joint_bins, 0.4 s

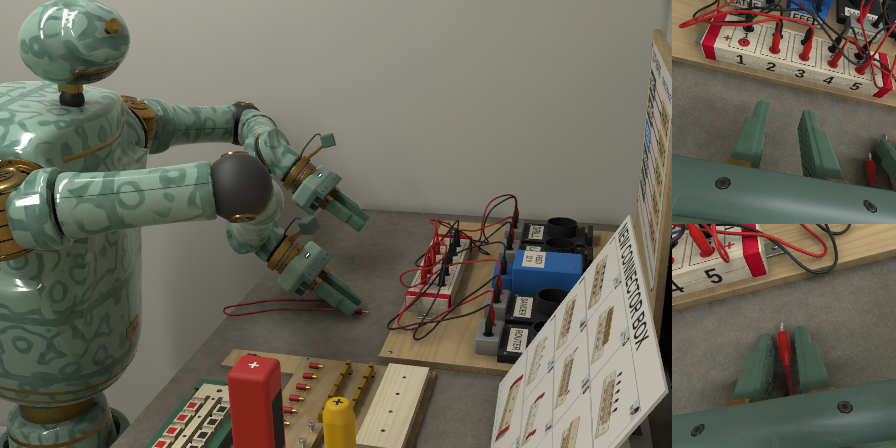R joints 109 -7 -121 101 81 -112 -13, 528 31 18, 80 -17 -57, -20 -98 1, 20. L joints 81 62 -77 138 52 -84 -84, 531 206 103, 80 -14 -58, -17 -98 0, 28. Torso joints 242. Base. Camera 654 -1228 625, -11 93 -34, 99 10 -3

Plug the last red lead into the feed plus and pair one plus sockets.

126 128 127 126 126 129 127 46 128 128 128 128 128 128 128 64 128 128 128 128
